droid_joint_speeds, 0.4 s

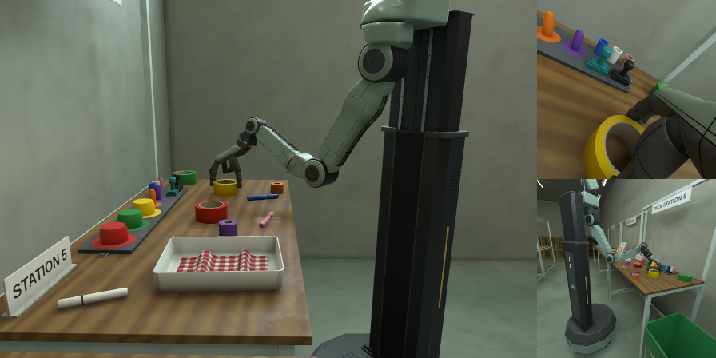R joints 74 25 94 13 -85 -20, 315 -585 885, 0 0 -100, 62 -78 0, 99, tips 19 0 150, 31 119 151, 8 118 150, -14 49 73. Torso joints 619. Base. Camera 962 826 1246, -50 -84 -22, -86 51 1

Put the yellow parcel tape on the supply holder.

[-0.05, 0.06, 0.11, -0.03, -0.16, 0.08, 0.27, 0.000, 0.000, 0.000, 0.000, 0.000, 0.000, 0.000, 0.000, 0.000, 0.000, 0.002, -0.007, 0.000, 0.000, 0.000, 0.000]
